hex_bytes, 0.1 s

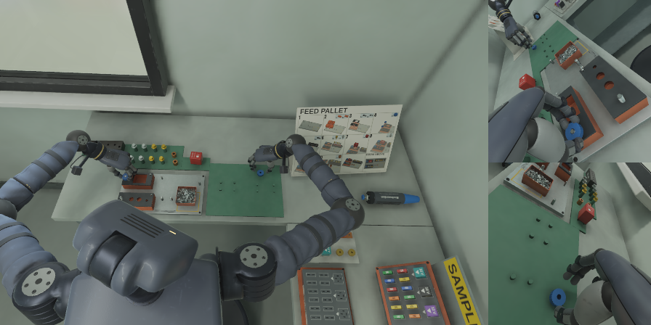R 115 1016 632, 0 100 0, -96 0 27, 41, tips 15 19 125, 24 75 126, 6 75 126, -10 40 66, -21 39 60. L -416 1000 576, 0 100 0, -100 0 5, 19, tips 16 -28 124, 25 -61 125, 5 -61 124, -10 -41 57, -22 -41 51. Camera 1062, 4 84 55, 100 -5 0

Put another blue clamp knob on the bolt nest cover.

8008008008008008009318008008008008008008008008008008008008008008008067FE7FA7FE80584AF648008008008008008008008008008017F47F2800800800
